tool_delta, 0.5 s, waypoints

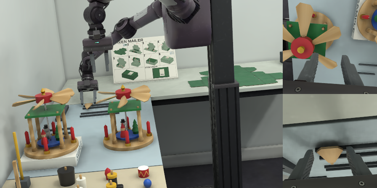R -347 625 2233, 1 77 -64, 100 0 2, 58. L -189 326 1629, 0 100 0, -100 0 -2, 40. Base. Camera 649, -2 26 96, 100 9 0

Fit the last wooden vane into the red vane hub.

R501500504500500500477 L500500500500500500500 B500500500
